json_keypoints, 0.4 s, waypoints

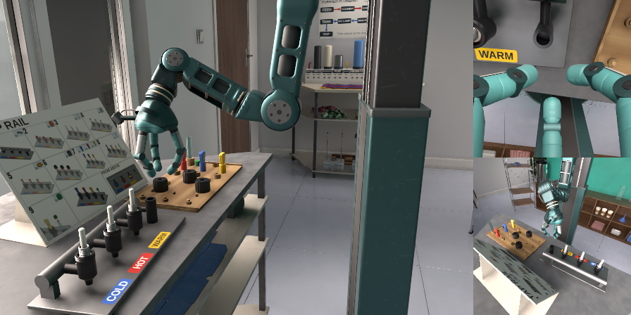R 393 67 143, 0 1 -100, -46 -89 -1, 32, tips 0 -24 153, 21 12 152, -21 12 152. Base. Camera 43 930 439, 18 -94 -29, -98 -18 -3
{"arm": {"points": [393.0, 65.3, 263.1, 404.6, 89.7, 143.4, 380.8, 43.9, 142.9], "thumb": [0.0, -24.3, 152.6], "index": [21.1, 12.2, 152.3], "middle": [-20.6, 11.9, 152.5]}, "base": [0.0, 0.0, 0.000]}

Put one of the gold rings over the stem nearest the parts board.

{"arm": {"points": [377.0, -73.9, 226.8, 387.5, -50.3, 106.8, 364.9, -96.6, 106.8], "thumb": [0.0, -23.5, 152.6], "index": [21.4, 11.8, 152.2], "middle": [-20.2, 11.7, 152.5]}}
